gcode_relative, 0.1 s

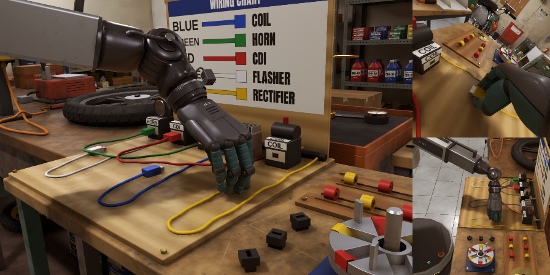R 493 -519 16, 10 -6 -99, -33 -94 2, 23, tips 16 29 121, 20 67 123, 3 67 123, -12 59 119, -28 61 107. Camera -24 -729 237, 87 43 -26, 43 -90 -5

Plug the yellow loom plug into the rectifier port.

G91 G1 X9.0 Y-1.4 Z7.0 A0.0 B0.0 C0.0 S8.4
